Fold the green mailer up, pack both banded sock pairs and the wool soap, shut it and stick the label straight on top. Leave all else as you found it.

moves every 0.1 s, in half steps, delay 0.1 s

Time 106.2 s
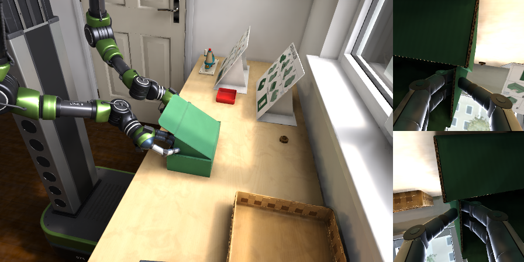C536 R491649426592539502501491600000t500491644i512508647m488506646e367592411 L503648481582538458542509590000t500507643i512491648m488492646e397592548

Rt500498499i500503500m500503500 Lt500502500i500497500m500497500
Rt500497499i500504500m500504500 Lt500503500i500496500m500496500
Rt500493500i500508499m500508500 Lt500508501i500492499m500494500
Rt500492501i500506499m500507500 Lt500510501i500494498
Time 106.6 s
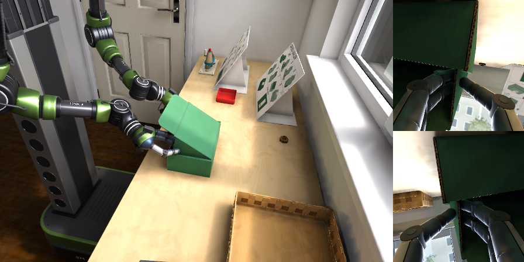C536 R491649427592540503501491600007t500487644i512511647m488509646e367592411 L503649481582540458542509590006t500511644i512488648m488489646e397592548

Rt500492502 Lt500509502i500497499m500496501
Rt500494501m500503500 Lt500503501
Rt500501500 Lt500499501
Rt500504500 Lt500497500
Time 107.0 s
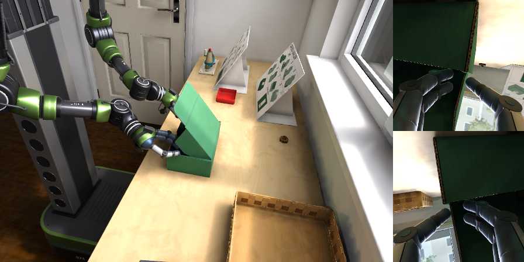C536 R491649427592540503501491600021t500478645i512516646m488515646e367592411 L503649481582540458542509590019t500520645i512483647m488484647e397592548

Rt500505500
hold
hold
hold
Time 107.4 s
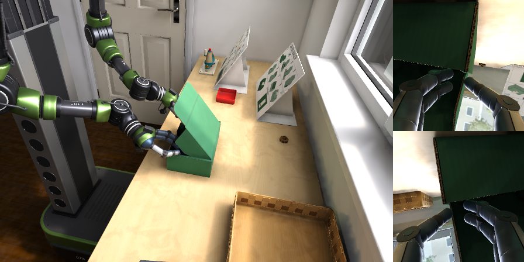C536 R491649427592540503501491600017t500483645i512516646m488516646e367592411 L503649481582540458542509590016t500517646i512483647m488484647e397592548

R473488494t500491500i500509500m500509500 L477490507
R447474481500502500500t500482500i500518500m500518500 L454478515t500496500i500505500m500505500
R425460458503508506500t500476500i500524500m500525500 L430460518500500502500t500496499i500504499m500503499
R428450433506516511500t500474500i500527500m500527500 L419442515501502504500t500487495i500511496m500511496
R459448407507526521500t500481500 L424422507499504508500t500497499i500503499m500503499
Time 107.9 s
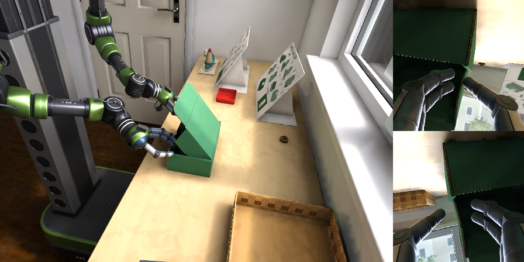C536 R482645422591542501504490599056t500463646i512536647m488536647e357588407 L495645483581540458542510590009t500514645i512487646m488487646e394589557

R499450393510532529500m500511500 L439406495500506512500t500492497i500507498m500507498
R549456400513528533500 L457394482500508516500t500502501i500499501m500498501
R587462417515516532500 L472390472501508520500t500495499i500504499m500503499
R617468441514504530500 L489388463499508520500t500505503i500496502m500496502
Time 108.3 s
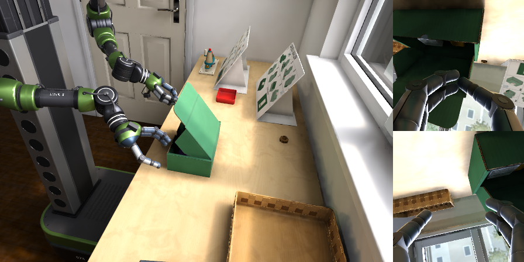C536 R483637405582557490522486597085t500448646i512550647m488550647e359590419 L485629482577547456544513589000t500508643i512492645m488492645e394586566

R630472463516492528500 L501390453495506521500
R631480496517478532500 L516392445493506519500
R623488527519462536500 L528400440493506519500
R602500566517448538500 L543420429498506527500t500501500
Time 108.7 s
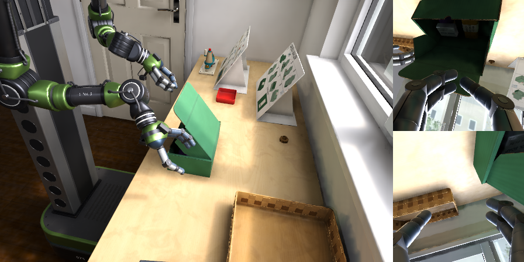C536 R505633400570571501519480596086t500448646i512550647m488551647e386595422 L485610474568555452545521587005t500511645i512489647m488489646e397589558

R578510594518436540500 L554446422505508534500
R561518615516430540500 L561488415514512540500
R554520622518428540500 L557524419520516544500
R552524624518428540500 L526556438520516544500
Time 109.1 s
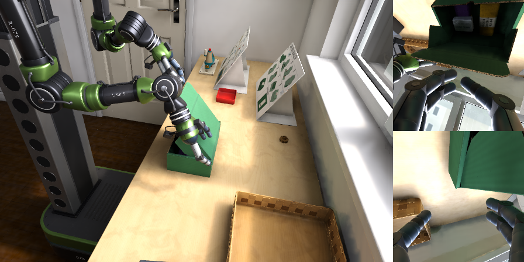C536 R518636417545584531488471595086t500448646i512550647m488551647e408594421 L494603460553569451545526585006t500512645i512489647m488489646e411595533

R550524624518428540500 L485572464516512538500
R543528621522430539500 L446580489510506531500
R532532613528438539500 L426578506507502521500
R505540578530460530500 L429570514504500518500i500499500
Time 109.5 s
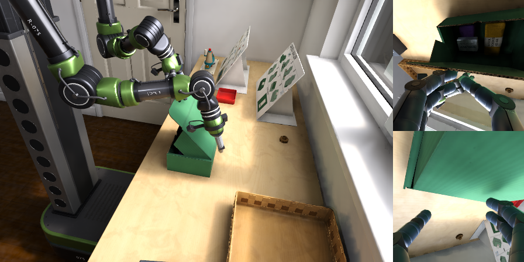C536 R526640436511586550462457582086t500448646i512550647m488551647e426589422 L493614454535582454545528585006t500512645i512489646m488489646e415595527

R480546541527482522500 L441558512502502514500
R473538512520496511500 L463538507501500510500
hold
hold
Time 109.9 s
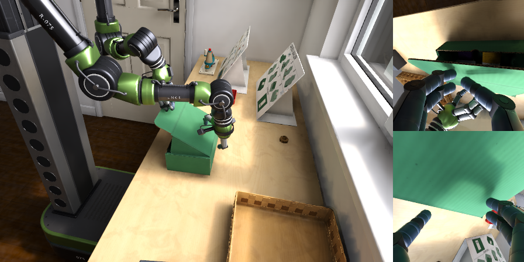C536 R525647447489576564457438566086t500448646i512550647m488551647e437583422 L483625456527586456543530585006t500512645i512488647m488489646e411595533

hold
R498500500
R496500501498500500500 L496502501
R492502503492498497500 L478516505501502504500
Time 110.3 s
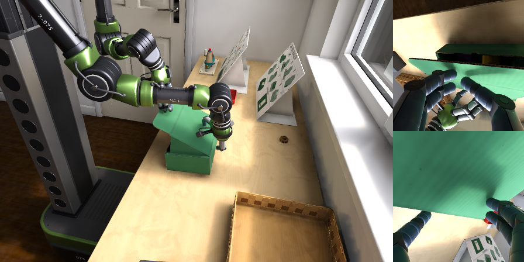C536 R524648446489575565457437565086t500448646i512550647m488551647e437583422 L482626456526586456542530585006t500512645i512489646m488489646e411595533

R489504506485496492500 L459534508501502508500
R487506510476496487500 L455558508502500512500i500499501
R488508512472494486500 L463574507504500514500
R490510512469494484500 L475582506504500514500
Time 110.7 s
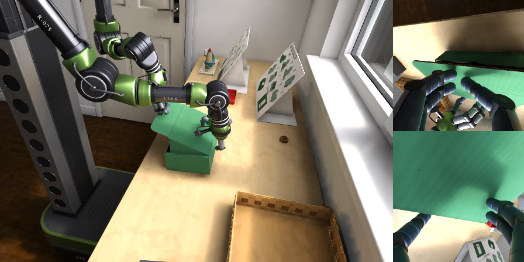C536 R523649447491582557453446570086t500448646i512551647m488551647e433586424 L476632457522587457541532586006t500512645i512488647m488489646e409595536

R493510509467494484500 L484582504504500514500
R493512509467496484500 L492576503501500510500i500501499
R493510509472498486500 L496568501501500508500
R495506505480498491500 L496562501501500506500t500501501
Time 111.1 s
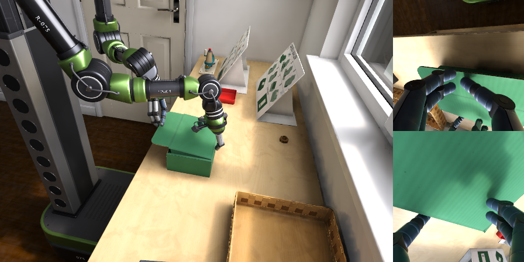C536 R522651448497590543447462576086t500448646i512551647m488551647e429587427 L474645458516590459539533586006t500511645i512488647m488489646e409595536

R496502503 L494560501501500506500t500502501
L492558501501500506500
L488558502501500506500
L488556502t500505502
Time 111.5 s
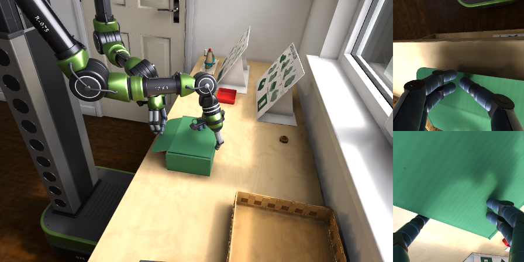C536 R521652449500594535445471578086t500448646i512551647m488551647e427588428 L473656458512590459537534586003t500509644i512489646m488489646e409595535

L488554502
L492548501
Rt500501500 L494544501t500499500
R498496498504502501500 L502528500
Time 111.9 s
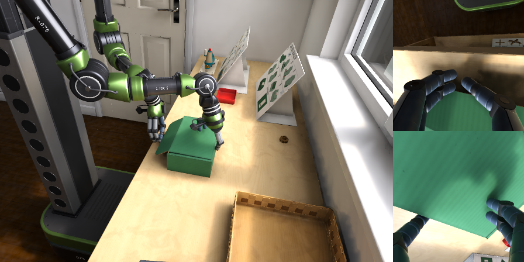C536 R522652449500594535445471578087t500447646i512551647m488551647e427588428 L471665458511591459537534586008t500514646i512489646m488488646e409595536

R498496498508502503500 L506512499
R499492496515502506500 L514496498
R501490494520502509500t500502500 L522484495
R503488492524502513500 L531470492
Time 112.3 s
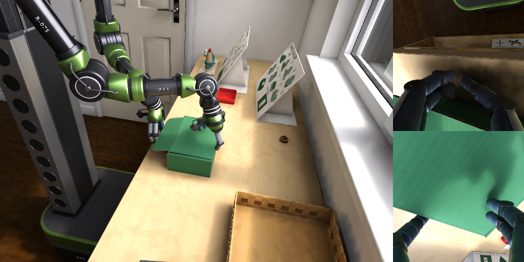C536 R522652449498592540446465577088t500446645i512551647m488551647e428587427 L472668458511591459537534586006t500512646i512489646m488488647e410595534

R503488492529504516500 L537458491
R501490492533506518500t500507501 L537448491t500500499
R499490492535508519500t500509501 L535442491
R499490490533508518500t500510501 L531440492
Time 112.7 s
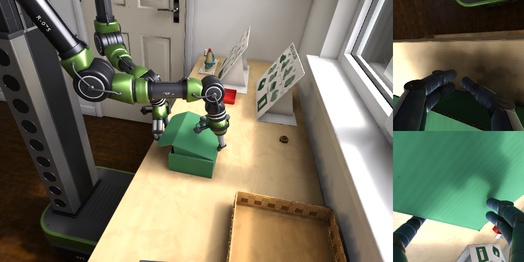C536 R524649447492583555451449571092t500442645i512551647m488551647e434585423 L478662457512591459538534586006t500512645i512489646m488488647e412595532

R497492492531508518500t500512501 L529440492m500501500
R497494494524508515500t500512501 L527448494501498504500
R497496496516506510500t500507501i500499500m500499500 L529458494501498506500
R496498499509504507500i500495500m500496500 L535470493501500508500t500501501
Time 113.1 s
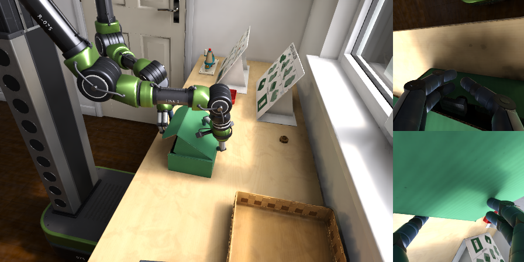C536 R524648446488572569459433563088t500446645i512553646m488551647e438583420 L482652456511591459537534586006t500512645i512489646m488488647e414595529

R492500501503500504500t500508500i500492500m500494500 L539480492503500510500
R488506504494498499500t500505500m500496500 L533488493503500510500
R483512506483494492500t500504500i500495501m500499500 L522490495501500510500
R479518511474490488500t500501500i500496501m500502500 L512492496501498508500
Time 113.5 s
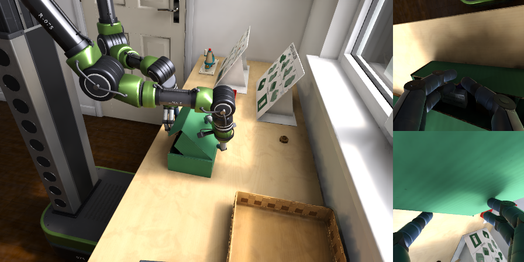C536 R526646446489570570461432562080t500452646i512553645m488546647e439582420 L487650455507592461536535587007t500513646i512489646m488488647e418595525

R476522514470488486500t500499500 L508490497501500506500
R476526516469490484500t500495500i500496502m500505500 L506490499501500504500m500501500
R480524515469492484500i500495502m500504500 L504490499
R484522514472494486500t500496500i500494503 L502492500
